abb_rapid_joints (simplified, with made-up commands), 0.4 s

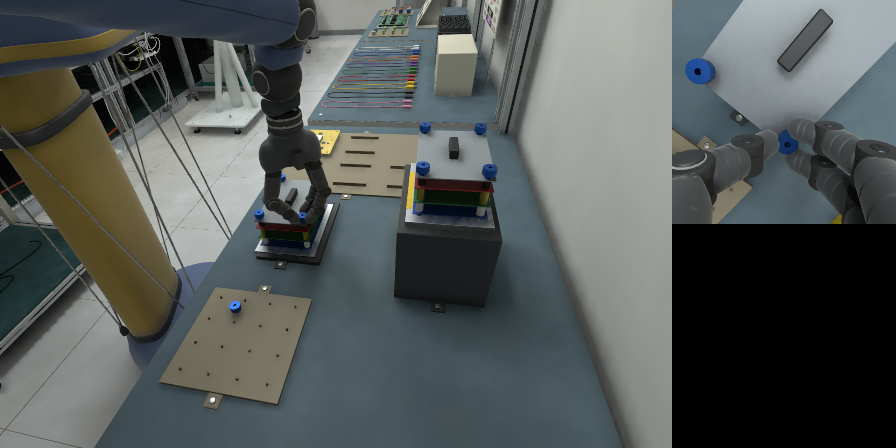R joints 63 70 -89 120 -73 -20 116, 526 -437 105, 1 0 -100, 94 35 1, 6, tips 0 -15 177, 15 13 178, -15 13 178. Torso joints 894. Base. Camera 570 -1029 538, 3 78 -62, 99 -10 -7
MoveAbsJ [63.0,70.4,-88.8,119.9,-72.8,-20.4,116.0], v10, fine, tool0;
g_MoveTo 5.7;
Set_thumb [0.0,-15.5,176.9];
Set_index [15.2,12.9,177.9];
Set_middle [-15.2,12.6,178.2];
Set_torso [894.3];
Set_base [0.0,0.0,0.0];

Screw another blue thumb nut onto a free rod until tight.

MoveAbsJ [62.4,70.0,-87.9,120.0,-73.7,-20.3,158.7], v10, fine, tool0;
g_MoveTo 7.6;
Set_thumb [0.0,-17.0,176.9];
Set_index [15.2,14.6,177.9];
Set_middle [-15.2,14.4,178.2];
